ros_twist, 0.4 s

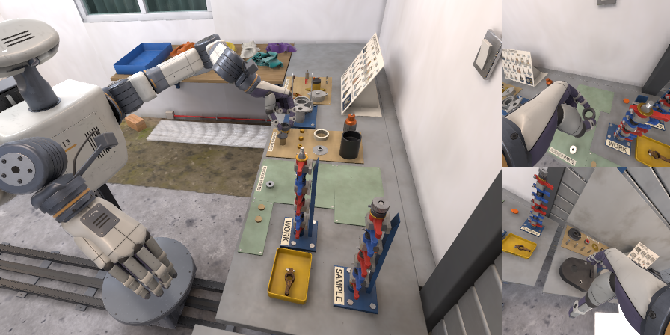R 589 -211 404, 0 0 -100, 100 0 0, 96, tips 15 -12 123, 21 106 124, 4 106 125, -13 107 122, -28 104 102. L 617 316 356, 41 -28 -87, -57 -82 0, 13, tips 16 -27 124, 16 -64 125, 7 -45 62, -10 -43 56, -22 -42 51. Camera 906 -331 833, -41 62 -67, 87 48 -9

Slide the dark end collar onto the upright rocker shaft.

right_twist: {linear: {x: 0.000, y: 0.000, z: 0.000}, angular: {x: 0.00, y: 0.00, z: 0.00}}
right_gripper: {position: 0.096}
right_thumb: {thumb_x: 0.000, thumb_y: 0.000, thumb_z: 0.000}
right_index: {index_x: 0.000, index_y: 0.000, index_z: 0.000}
right_middle: {middle_x: 0.000, middle_y: 0.000, middle_z: 0.000}
right_ring: {ring_x: 0.000, ring_y: 0.000, ring_z: 0.000}
right_little: {little_x: 0.000, little_y: 0.000, little_z: 0.000}
left_twist: {linear: {x: 0.127, y: -0.140, z: 0.092}, angular: {x: 0.00, y: 0.00, z: 0.00}}
left_gripper: {position: 0.000}
left_thumb: {thumb_x: 0.000, thumb_y: 0.021, thumb_z: 0.007}
left_index: {index_x: -0.004, index_y: -0.019, index_z: 0.007}
left_middle: {middle_x: 0.000, middle_y: 0.000, middle_z: 0.000}
left_ring: {ring_x: 0.000, ring_y: 0.000, ring_z: 0.000}
left_little: {little_x: 0.000, little_y: 0.000, little_z: 0.000}
